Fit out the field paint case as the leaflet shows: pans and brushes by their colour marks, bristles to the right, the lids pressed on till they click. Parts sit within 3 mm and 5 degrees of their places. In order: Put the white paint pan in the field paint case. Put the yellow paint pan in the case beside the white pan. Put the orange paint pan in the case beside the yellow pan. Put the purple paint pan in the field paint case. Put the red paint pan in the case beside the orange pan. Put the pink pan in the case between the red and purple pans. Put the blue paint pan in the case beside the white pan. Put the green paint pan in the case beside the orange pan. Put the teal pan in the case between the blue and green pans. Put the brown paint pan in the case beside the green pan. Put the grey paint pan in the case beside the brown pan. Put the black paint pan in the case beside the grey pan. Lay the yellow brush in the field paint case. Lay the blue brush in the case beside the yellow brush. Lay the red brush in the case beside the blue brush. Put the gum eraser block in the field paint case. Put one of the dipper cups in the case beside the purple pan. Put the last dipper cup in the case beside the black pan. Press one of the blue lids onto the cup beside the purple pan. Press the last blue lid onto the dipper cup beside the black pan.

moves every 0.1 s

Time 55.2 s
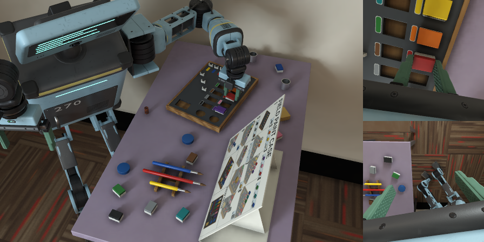C546 R398689408500600499400500504110e327663401 L544760533500599513584507447037e512703597

L500505500491500500500
L500504500492500500500
hold
hold
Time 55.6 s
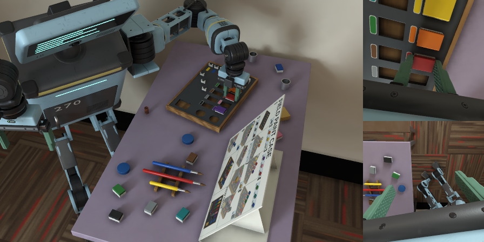C546 R398689408500600499400500505110e327663401 L544761533501600501585500447037e507705601

L500500500
hold
hold
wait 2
L500500500500500500510
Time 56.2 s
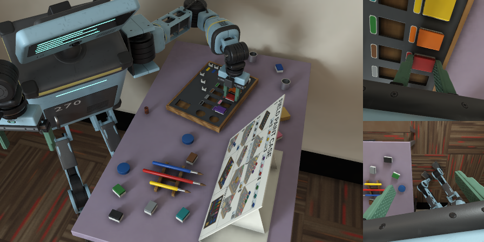C546 R398689408500600500400500505110e327663401 L544761533501600501585500447037e507705601

L500500500500500500506
hold
hold
hold
hold
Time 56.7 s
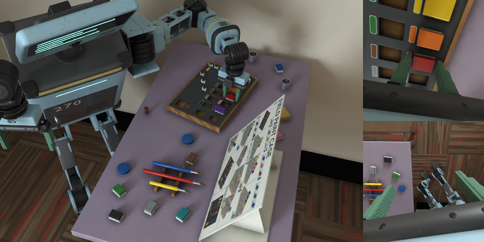C546 R398689408500600500400500505110e327663401 L544761533501600501585500447043e507705601

L500487500
L501475500500499500500
L503473501500492500500
L506476501501485500500e506501495
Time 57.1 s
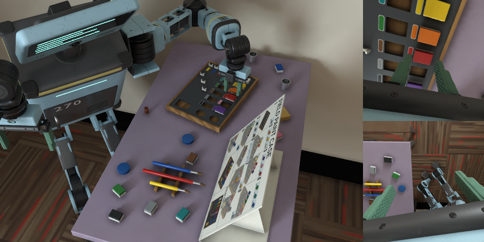C546 R398689408500600500400500505110e327663401 L545753533501600501587500451043e508704601

L511481502502482500500e507501495
L516486504502481499500e508492493
L519490505502481499500e507488495
L521493505502481499500
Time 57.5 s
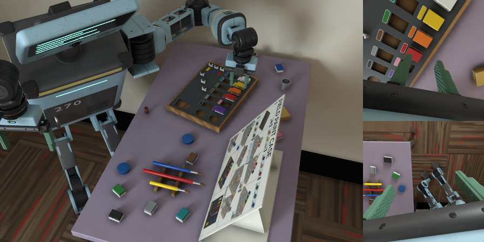C546 R398689408500600500400500505110e327663401 L551746535501600504597500478043e511702598

L523497505502482500500
L523499504502482500500
L522499503502482500500
L522500502502482500500
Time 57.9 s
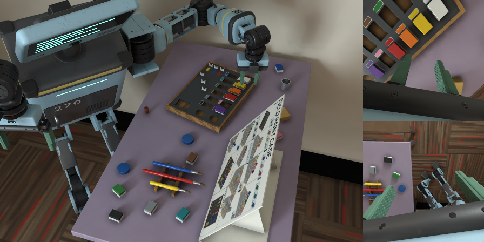C546 R398689408500600500400500505110e327663401 L561745537499600507600501505043e515700595

L522500498502481499500
L522500495502481499500
L521500493502482500500e516502482
L520500491501482500500
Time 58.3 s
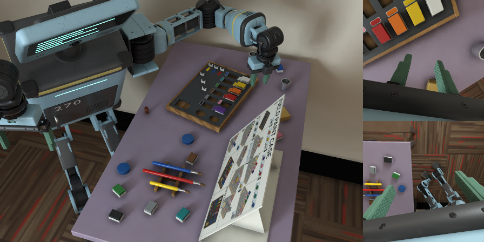C546 R398689408500600499400500505110e327663401 L571745535496600509594500534043e522699588

L519500488501482500500
L517500487502482501500
L516500485502482501500
L516500484502481500500
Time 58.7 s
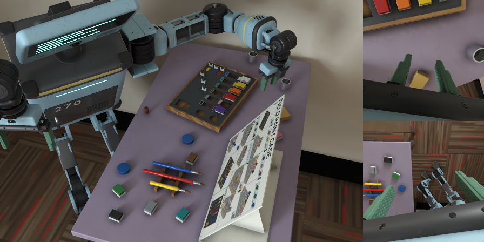C546 R398689408500600499400500505110e327663401 L579745529492599509581501558043e528699579

L515500483501481500500
L514500482501482501500
L512500482501482501500
L511500481501482501500
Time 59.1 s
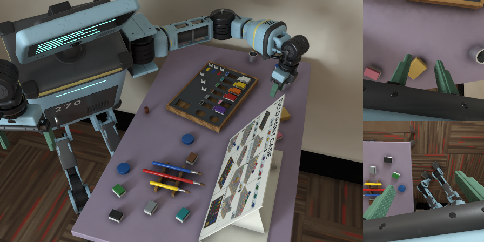C546 R398689408500600499400500505110e327663401 L585745521488599508561501579043e534699569

L511500480501482501500
L510500478501482501500
L507500478501482501500e508498477
L505499478501482501500e507497479
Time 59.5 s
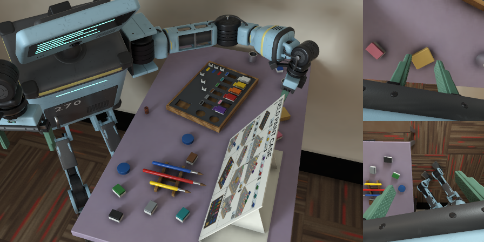C546 R398689408500600499400500505110e327663401 L588745513484599506540501592043e538699558

L503500477501482501500e505497482
L500500476501481501500
L498499477500481501500
L495500477500482501500
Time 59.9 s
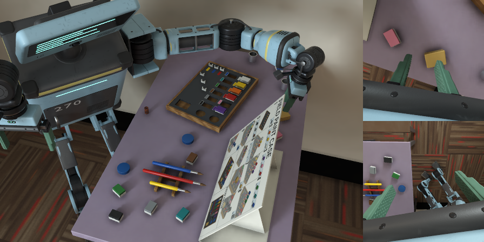C546 R398689408500600500400500505110e327663401 L589745503481598502512500599043e540699550

L493500478500482501500
L491500478500482502500
L490502478500481502500
L490503478500481501500
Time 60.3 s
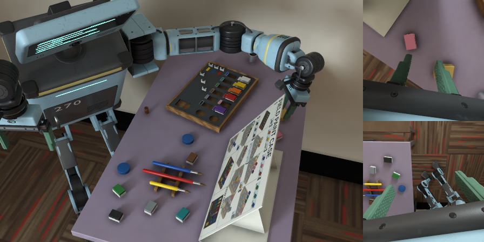C546 R398689408500600499400500505110e327663401 L585745492479598496481500598043e541699547

L491506480500482501500
L491509481499483502500
L494514486499485502500
L497517492499488501500
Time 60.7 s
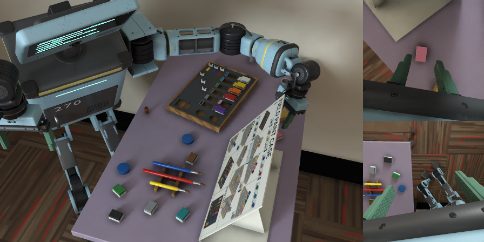C546 R398689408500600500400500505110e327663401 L582749484478597490456500590043e541700546

L498512497500493500500
L499504500500498500500
hold
hold
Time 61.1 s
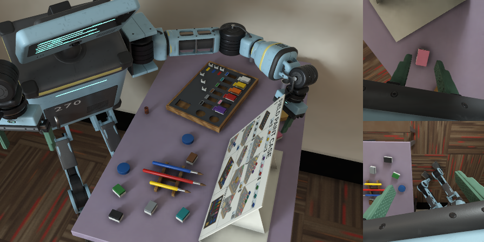C546 R398689408500600500400500505110e327663401 L581752483479597488451500587043e541701547

L501513500
L501525500
L501528500500499499500
L501522500
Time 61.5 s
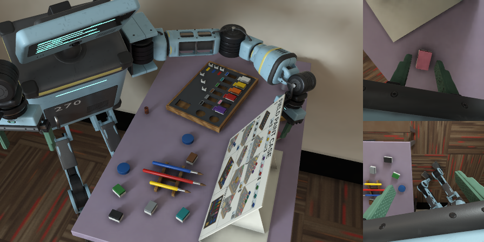C546 R398689408500600500400500505110e327663401 L582761483479597488450500587043e540703547

L500513501
hold
hold
L500499500500500500460
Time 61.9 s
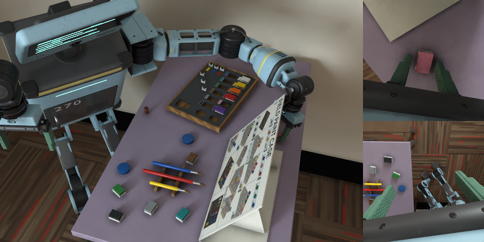C546 R398689408500600500400500505110e327663401 L581764483480597488450500587043e540704547

L500500500500500500460
L500500500500500500464
hold
hold
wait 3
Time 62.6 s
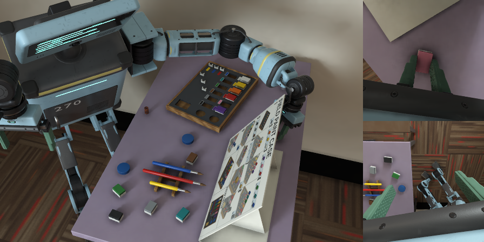C546 R398689408500600500400500505110e327663401 L581764483480597488450500587025e540704547

L500486499
L500471501500502500500
L498461509500508500500
L497461519500515501500
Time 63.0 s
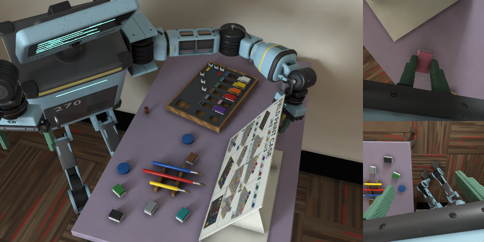C546 R398689408500600500400500505110e327663401 L581753485479597489455501589025e540702548

L496470533500518501500
L494482544500519501500
L492492549500520500500
L489498549500520500500
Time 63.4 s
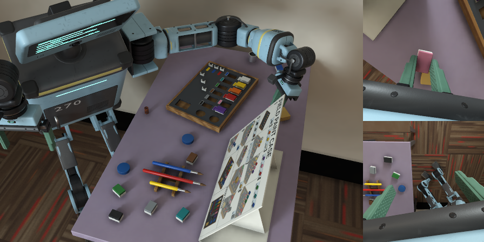C546 R398689408500600500400500505110e327663401 L579744502477597495482501598025e537700560

L482500546501519501500
L473499541501519501500
L464499531500519501500e481501537
L457500521500519501500e481503533
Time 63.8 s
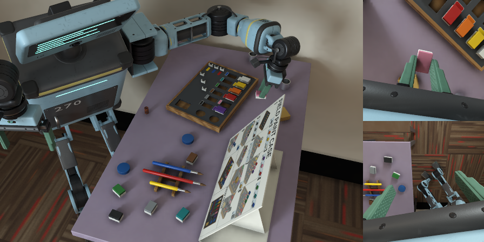C546 R398689408500600500400500505110e327663401 L567744520476597503512500599025e530699577

L453501511500518501500e484503525
L451503505500519501500
L452509503500519501500
L457516502500518501500
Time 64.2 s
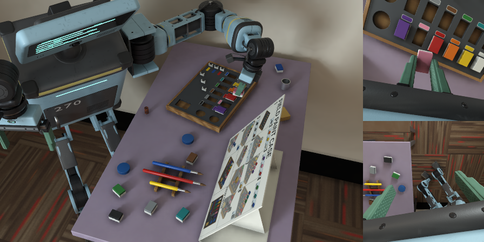C546 R398689408500600500400500505110e327663401 L549745523478597509536500593025e522699587

L471523500500514501500
L486526500500510500500
L495517500500505500500
L499506499
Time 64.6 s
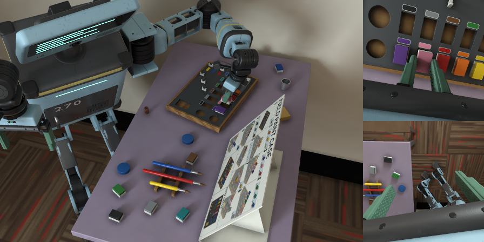C546 R398689408500600500400500505110e327663401 L538755524480597514554500584025e521699589

hold
L500500500
L500500500499500501500
L500501500497500505500
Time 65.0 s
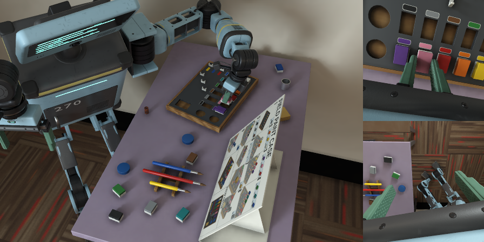C546 R398689408500600500400500505110e327663401 L538755524479597513554500584025e521699589

L500502500496499509500e499504502
L499503499495499510500
L499504499495500509500
L499504500497500506500
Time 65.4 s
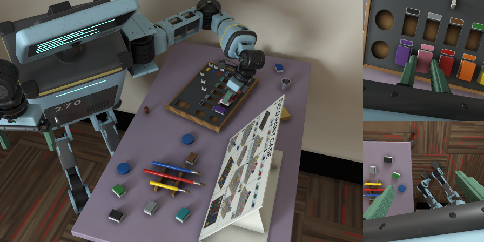C546 R398689408500600500400500505110e327663401 L538757524466594506553514584025e521700589

L500505500
L500505500
L500504500
L501503500
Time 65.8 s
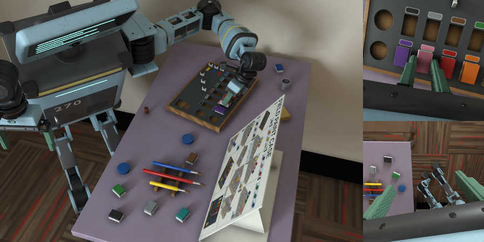C546 R398689408500600500400500505110e327663401 L538759524464593505552515584025e521700589

L503502500
L504501501500500499500
L502502501501500496500
L501502500503500493500
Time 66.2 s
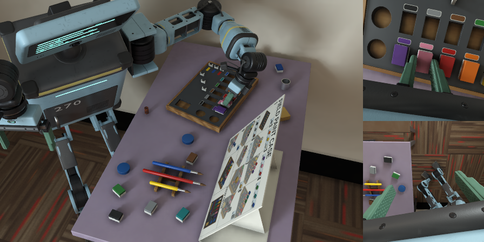C546 R398689408500600500400500505110e327663401 L539759524466594506552514584025e521700589

L500504499504500492500
L500505499504500491500
L499504499503500492500
L500502499501500495500
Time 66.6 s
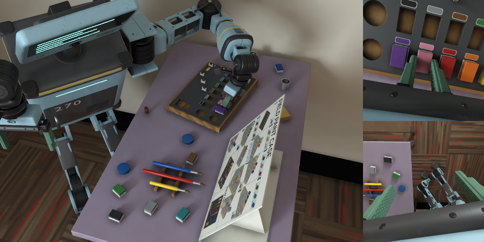C546 R398689408500600499400500505110e327663401 L539761524478597511553502585025e521699589

L500502499500500498500
hold
hold
L500500500
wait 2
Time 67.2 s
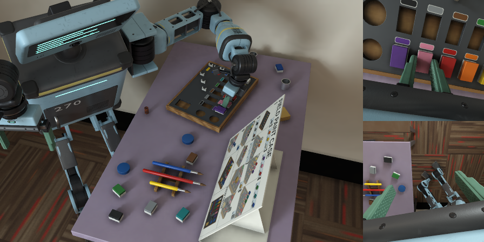C546 R398689408500600500400500505110e327663401 L538761524480597512553501585025e520699589

hold
L500500500500500500510
L500500500500500500506
hold
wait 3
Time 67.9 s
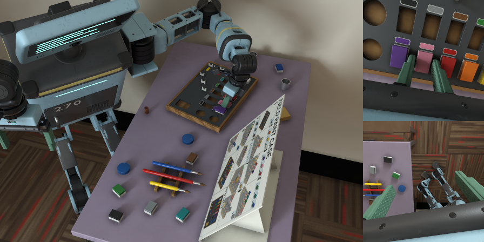C546 R398689408500600500400500505110e327663401 L538761524480597512553501585031e520699589

L500488500
L502476501500499500522
L510469508500496499500
L518468517499493498500
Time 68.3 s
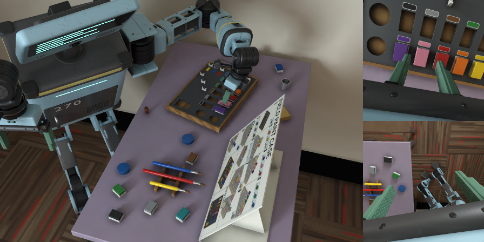C546 R398689408500600500400500505110e327663401 L539754524480597511552501585046e519698590

L527476526499491497500
L533487532499490497500
L536495534499489497500
L537498535499489496500
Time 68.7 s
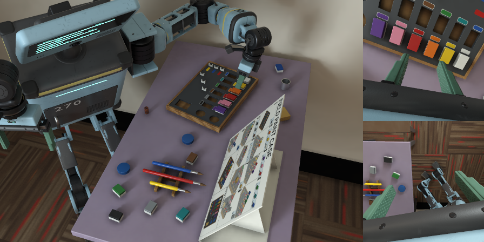C546 R398689408500600500400500505110e327663401 L554745538483598506537501593053e514697595

L537500535499490496500
L537500535499490496500
L538500535500490496500e500501500
L538501535500490496500e502503498
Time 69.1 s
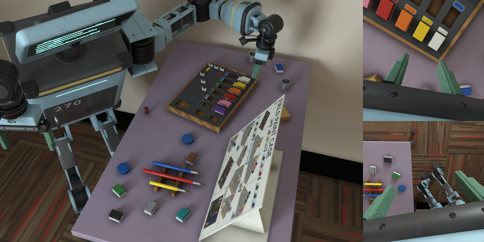C546 R398689408500600500400500505110e327663401 L568745552487599502524501597053e513696596

L538501534500490495500e504501496
L538501535500490495500e507499493
L538501535500490496500e511500489
L537502535501490496500e514502486
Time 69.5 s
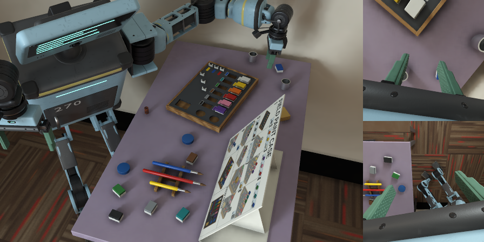C546 R398689408500600500400500505110e327663401 L587745569493600500507501600053e517696593

L537505534501490495500e517502483
L535510531501490495500
L526516523501492497500
L515519513501495498500
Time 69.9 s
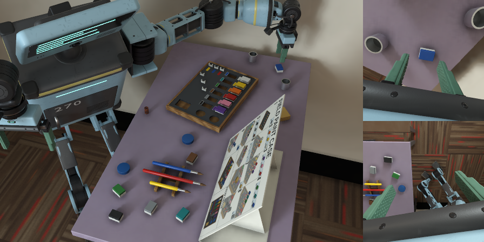C546 R398689408500600499400500505110e327663401 L600749583498600500493500600053e524697585

L507512505501498498500
hold
L500500500
hold
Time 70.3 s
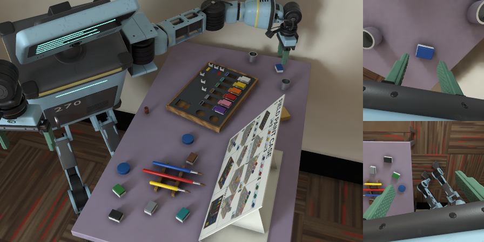C546 R398689408500600499400500505110e327663401 L602752584499600500491500600053e525698584

L500503500
L500515500
L500526501
L500528501
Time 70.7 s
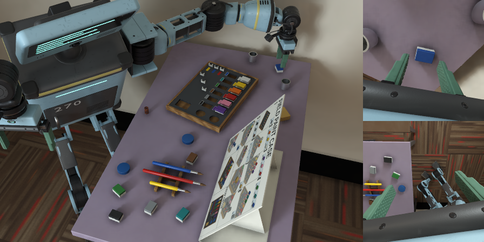C546 R398689408500600500400500505110e327663401 L602758584500600501491499600053e525699584

L500524501499500499500
L500514501
hold
hold
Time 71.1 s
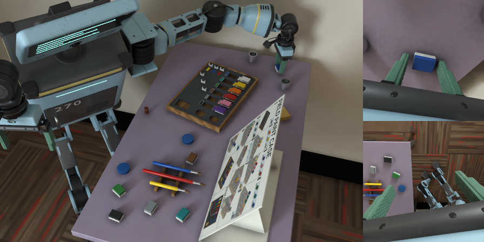C546 R398689408500600500400500505110e327663401 L602765585500600500491500600053e525700584

L500499500500500500460
L500500500500500500460
L500500500500500500460
L500500500500500500462
